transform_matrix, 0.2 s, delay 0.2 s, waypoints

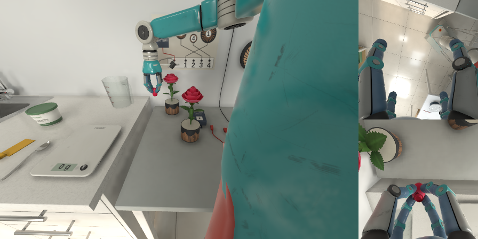R 493 -482 1027, 0 0 -100, 24 97 0, 14, tips 0 -13 123, 14 0 123, 0 15 123, -14 0 123. L 412 214 1366, 0 0 -100, 0 -100 0, 126, tips 0 73 123, 73 0 123, 0 -73 123, -73 0 123. Base. Head -59 34. Camera 121 -76 1227, 42 -71 -57, -86 -51 0
right matrix: -0.970 0.242 0.001 0.493 0.242 0.970 0.000 -0.482 -0.001 0.000 -1.000 1.027; gripper: 0.014; thumb: 0.000 -0.013 0.123; index: 0.014 0.000 0.123; middle: 0.000 0.015 0.123; ring: -0.014 0.000 0.123
left matrix: 1.000 0.000 -0.003 0.412 0.000 -1.000 0.000 0.214 -0.003 0.000 -1.000 1.366; gripper: 0.126; thumb: 0.000 0.073 0.123; index: 0.073 0.000 0.123; middle: 0.000 -0.073 0.123; ring: -0.073 0.000 0.123
base: 0.000 0.000 0.000
head: -1.038 0.600

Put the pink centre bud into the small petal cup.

right matrix: -0.970 0.242 -0.003 0.497 0.242 0.970 0.001 -0.508 0.003 0.000 -1.000 1.073; gripper: 0.001; thumb: 0.000 -0.008 0.121; index: 0.008 0.000 0.120; middle: 0.000 0.006 0.120; ring: -0.006 0.000 0.120
left matrix: 1.000 0.000 -0.002 0.412 0.000 -1.000 0.000 0.214 -0.002 0.000 -1.000 1.366
base: 0.001 0.000 0.001
